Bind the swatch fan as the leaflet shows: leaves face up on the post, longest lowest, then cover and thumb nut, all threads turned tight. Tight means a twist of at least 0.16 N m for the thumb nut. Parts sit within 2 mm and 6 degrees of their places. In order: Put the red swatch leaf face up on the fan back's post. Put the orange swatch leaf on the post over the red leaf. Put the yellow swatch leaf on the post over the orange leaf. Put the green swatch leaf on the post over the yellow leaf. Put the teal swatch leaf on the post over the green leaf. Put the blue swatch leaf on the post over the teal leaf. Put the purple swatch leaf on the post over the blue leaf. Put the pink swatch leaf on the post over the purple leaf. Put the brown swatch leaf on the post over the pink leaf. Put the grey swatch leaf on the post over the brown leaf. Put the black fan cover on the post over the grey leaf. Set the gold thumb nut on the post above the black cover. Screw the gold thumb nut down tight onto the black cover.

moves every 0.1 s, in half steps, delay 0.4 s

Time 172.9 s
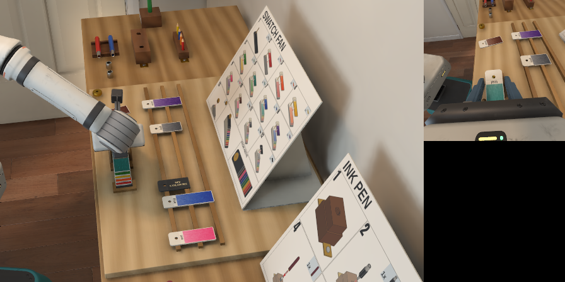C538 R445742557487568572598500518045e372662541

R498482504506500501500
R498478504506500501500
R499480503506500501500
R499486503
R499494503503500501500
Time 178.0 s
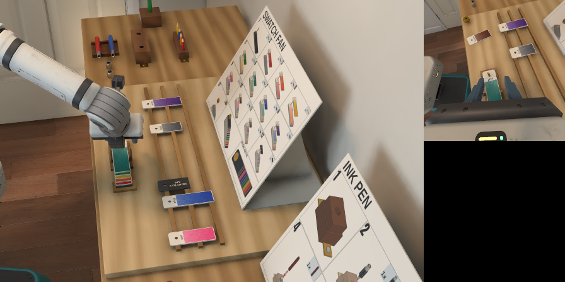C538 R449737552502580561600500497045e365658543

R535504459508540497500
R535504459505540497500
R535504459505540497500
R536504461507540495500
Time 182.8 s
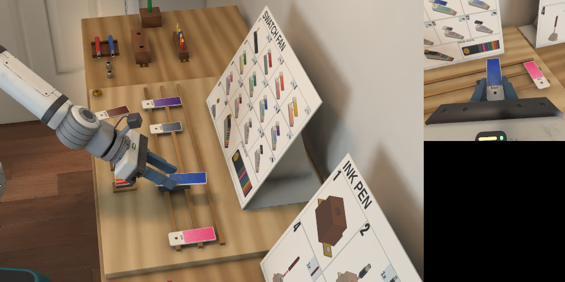C538 R478734516580560498498500400035e356654544

R466504535502538506500
R466504535503538505500
R466502535503540505500
R467502537502540503500
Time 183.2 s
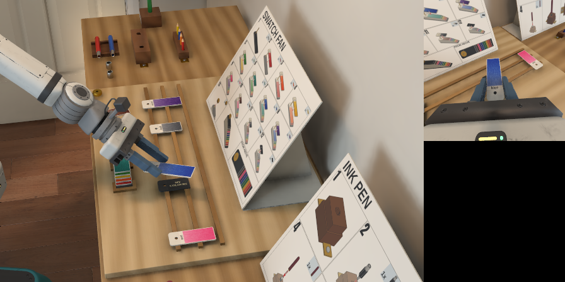C538 R470733525575560472466500406035e347651553

R468502534502540503500
R468502534501540502500
R468500534501540502500
R466500535501540502500
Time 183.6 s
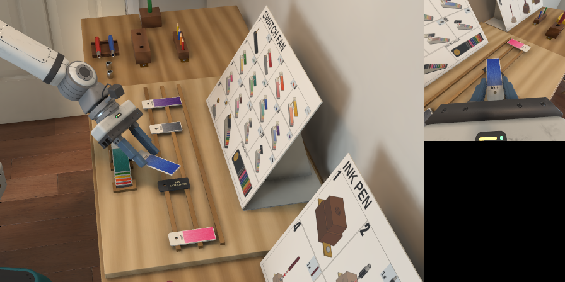C538 R464733531565562456444500417035e345651556

R466500535501540502500
R467502537501540502500
R467502537500540500500
R468502534500538500500
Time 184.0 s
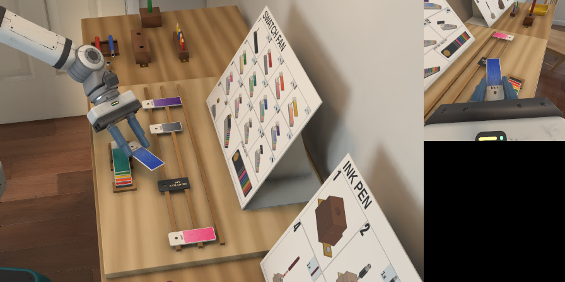C538 R456734539547563438420500440035e349652560

R470500530501536502500
R474502525501532502500
R480504521500522500500
R487508513500514500500
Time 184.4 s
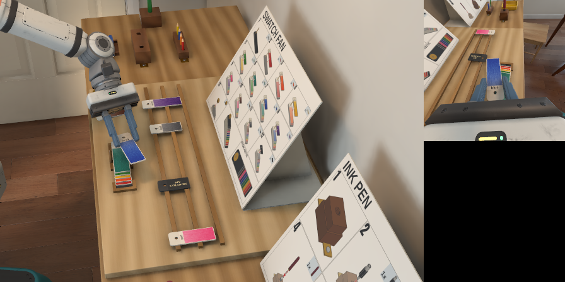C538 R450734546530563428408500462035e353653564

R493508505
R500510500
R501508497
hold
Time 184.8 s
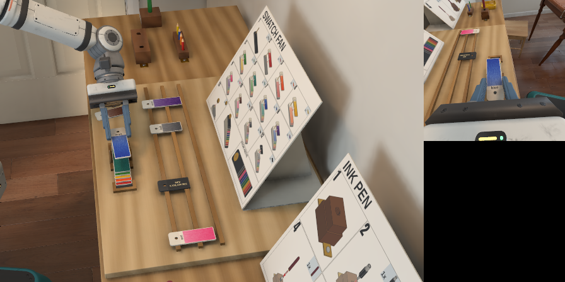C538 R445734552515563424402500481035e358655568

hold
hold
R501502502500502500500
R503504501499502498500
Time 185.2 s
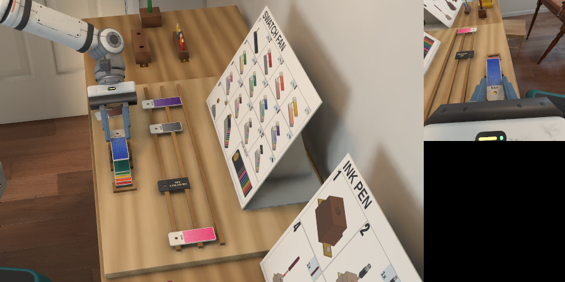C538 R445736551514563424402500482035e359656568

R502506499
R499508498
R500514500
R500522500
R500524500
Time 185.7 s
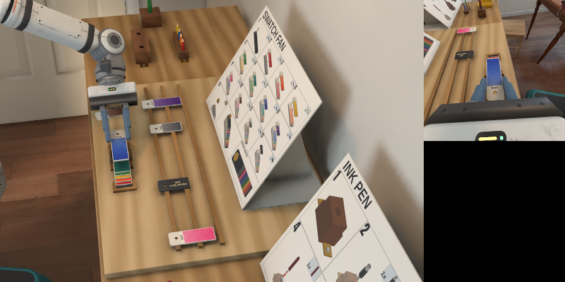C538 R445737552514563423401501483035e360656568

R500524500
R500518500
R500510500500500500510
hold
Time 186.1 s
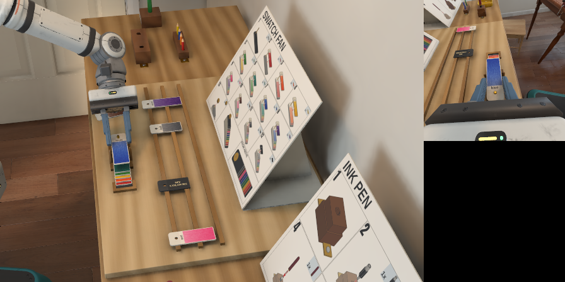C538 R445739551514563423401501483035e361656569

hold
hold
hold
hold
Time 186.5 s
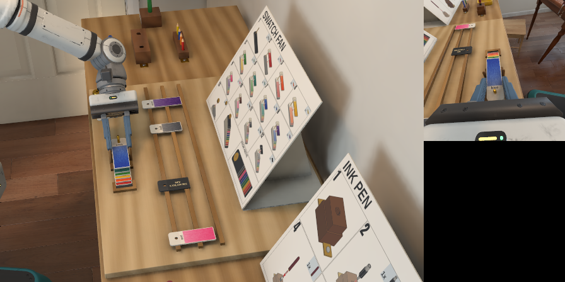C538 R445742551514562423402501483035e362657569

hold
R500474500
R499450503500498500500
R504446517500488500500
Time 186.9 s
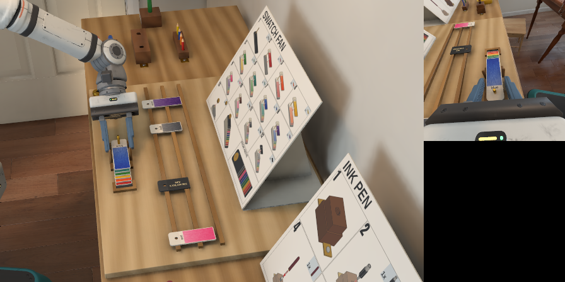C538 R445743551514563423401501483045e363657569

R511460531498474501500
R515476540498464501500
R516490542500462500500
R515498543500462500500
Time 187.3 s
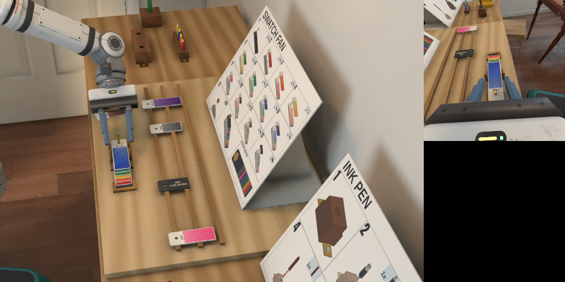C538 R445736553516563424402501480045e359655568

R518500544499462498500
R515500543499462498500
R516500545500462500500
R516500545500460500500
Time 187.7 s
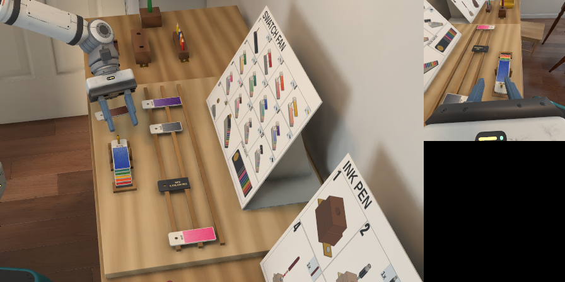C538 R449733561535563430411500455045e353653568

R516500545502460499500
R515500543502462499500
R515498543500462500500
R516500545500462500500
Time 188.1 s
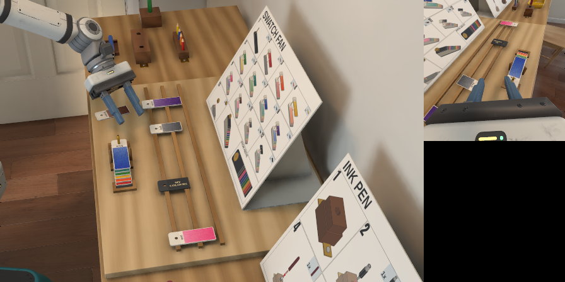C538 R452733569551562440424500435045e349652568

R518500544499462498500
R515500543499462498500
R515498543500460500500
R515498543502460499500
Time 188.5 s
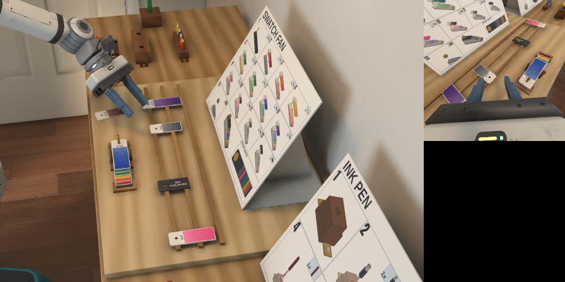C538 R455733578565562457445500416045e345651566

R515500543501462497500
R513502544499462498500
R515504543500462500500
R516508542500462500500
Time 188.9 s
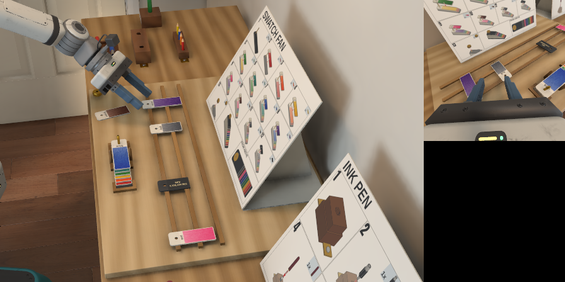C538 R459733589576562479474500403045e342651564

R515514543500462500500
R510524537501468502500
R507530524501478504500
R505528514
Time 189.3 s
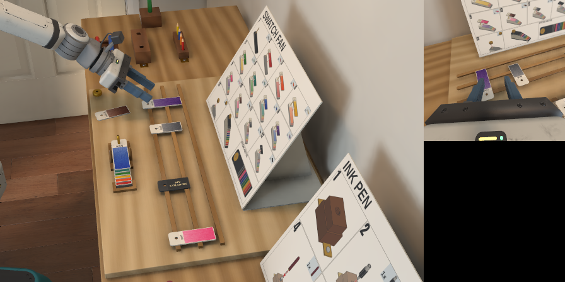C538 R462734596579562498497500400045e343651564

R503520505499496503500
R500510500
R499502498
hold
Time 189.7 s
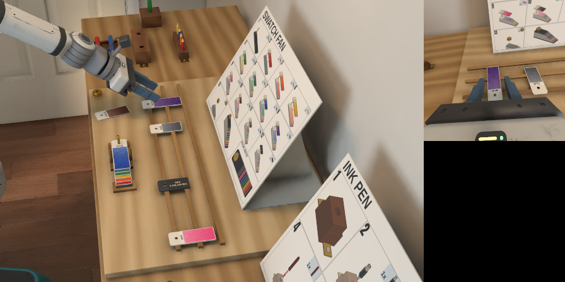C538 R464740603576563513517500401045e348652565

R500500500
hold
hold
R500508500
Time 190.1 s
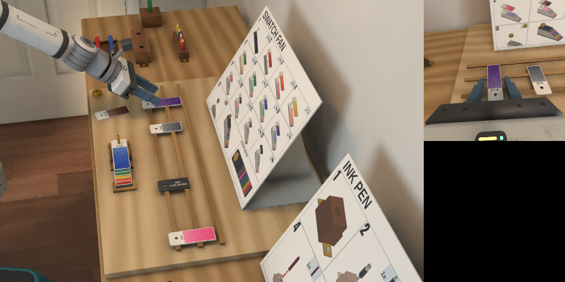C538 R464741603576564514518500402045e348652565

R501518502499498503500
R501522502
R502520499499500503500
R499516498499500503500
R500510500
R500504500
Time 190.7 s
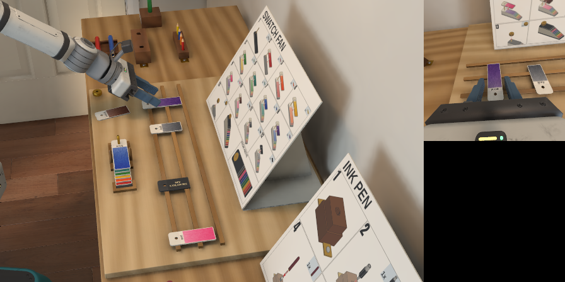C538 R465743604575565514519500402045e350653566

R500502500
hold
R500500500500500500480
hold
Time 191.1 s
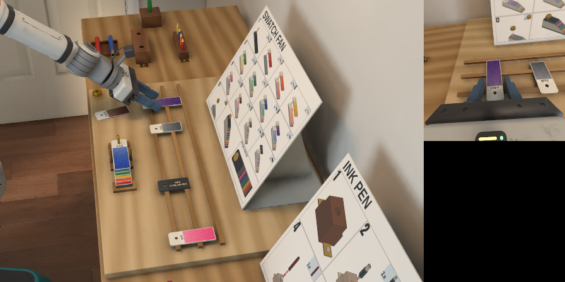C538 R465746603574566514519500402045e352653567

hold
hold
hold
hold
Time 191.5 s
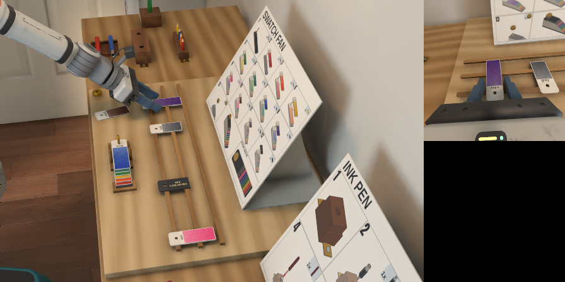C538 R465746603574566514519500402045e352653567

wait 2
R500482500501500497500
R498464497499502496500
R493444483501514494500
R489440469502528496500
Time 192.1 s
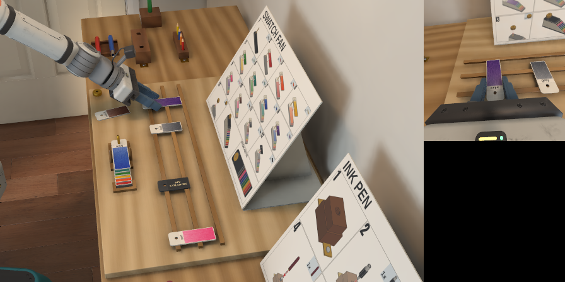C538 R465746604574566514519500402035e352653567

R485454460500536500500
R484476455499538503500
R486492454499540503500
R486498454499540503500
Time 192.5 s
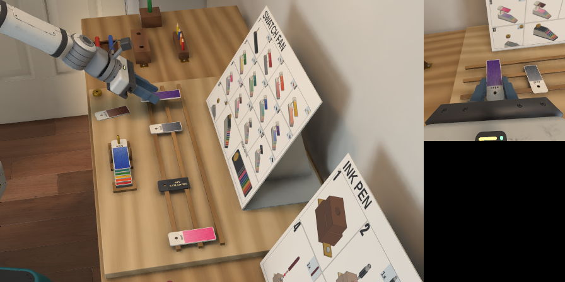C538 R463737600577563507509500400035e345651564

R484500455499540503500
R485500452501542502500
R485500452501542502500
R484500455501540502500
